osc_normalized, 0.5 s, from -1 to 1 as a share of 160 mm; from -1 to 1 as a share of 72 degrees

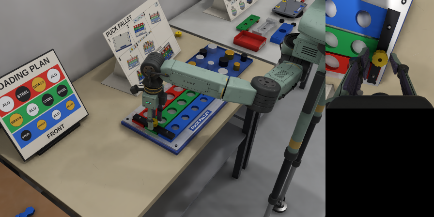R 545 497 71, 0 0 -100, -28 96 0, 45. Base. Camera -58 1260 985, 45 -61 -66, -80 -60 1

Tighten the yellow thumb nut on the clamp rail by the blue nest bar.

[0.000, 0.000, 0.000, 0.000, 0.001, 0.707, 0.25, 0.000, 0.000, 0.000]
